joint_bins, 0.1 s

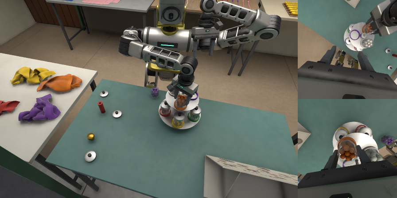R joints 112 -8 -99 68 -65 88 -75, 420 109 209, 0 0 -100, -52 -85 0, 55. L joints 141 50 -78 130 -50 108 -77, 246 181 363, 33 10 -94, 29 -96 0, 68. Torso joints 339. Base. Camera 967 53 832, -64 -13 -76, -18 98 -2

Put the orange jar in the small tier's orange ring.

128 128 128 128 128 128 128 158 128 128 128 128 128 128 128 158 128 128 128 128
